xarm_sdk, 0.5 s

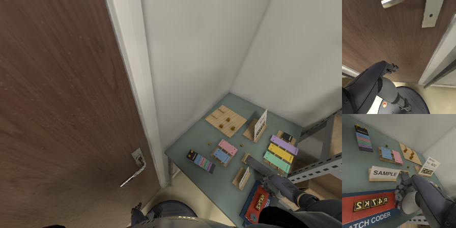R 210 -457 43, 4 1 -100, 100 6 4, 16, tips 11 32 123, 24 60 124, 7 66 126, -10 43 56, -22 42 51. L 166 88 -5, 29 -31 -91, -40 -90 18, 96, tips 15 12 123, 21 -106 124, 4 -106 125, -13 -107 122, -28 -104 102. Base. Camera 128 -4 695, 66 -5 -75, -7 -100 0
right.set_servo_cartesian([210.1, -456.7, 42.6, 177.9, -0.2, 93.7])
right.set_gripper_position(144)
right.move_thumb(11.1, 31.9, 123.1)
right.move_index(24.1, 60.2, 124.0)
right.move_middle(7.0, 66.0, 125.6)
right.move_ring(-9.9, 42.9, 55.9)
right.move_little(-21.9, 41.8, 50.8)
left.set_servo_cartesian([165.9, 87.9, -5.4, 168.9, -22.6, -19.4])
left.set_gripper_position(850)
left.move_thumb(15.1, 12.0, 123.1)
left.move_index(21.1, -105.6, 124.2)
left.move_middle(4.0, -106.2, 125.3)
left.move_ring(-12.6, -106.9, 121.5)
left.move_little(-28.1, -104.4, 102.2)
base.move(0.0, 0.0, 0.0)

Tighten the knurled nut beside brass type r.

right.set_servo_cartesian([210.2, -459.2, 42.4, 177.8, -0.1, 88.8])
right.set_gripper_position(6)
right.move_thumb(21.1, 58.9, 112.1)
right.move_index(21.9, 50.4, 120.3)
right.move_middle(5.0, 47.6, 118.4)
right.move_ring(-10.0, 43.2, 55.8)
right.move_little(-21.6, 41.9, 50.7)
left.set_servo_cartesian([165.7, 87.0, -5.3, 168.9, -22.6, -19.4])
base.move(-0.1, 0.0, 0.0)
